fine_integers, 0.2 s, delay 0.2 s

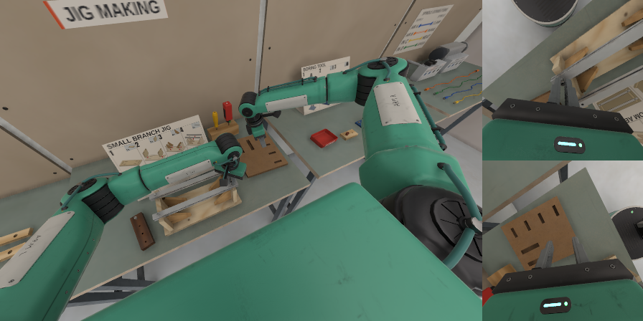R 568 -359 217, -11 -32 -94, -94 35 0, 38. L 458 -151 172, 0 0 -100, 71 71 0, 10. Base. Camera 124 -35 765, 55 -26 -79, -43 -90 0
56755,-35853,21726,16262,-23359,2893,3821,45833,-15135,17232,11993,29027,-41,962,0,0,0

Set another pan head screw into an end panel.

56762,-35863,21712,16258,-23355,2899,3821,45796,-15127,16048,11989,29032,-36,2562,-1,-1,-3
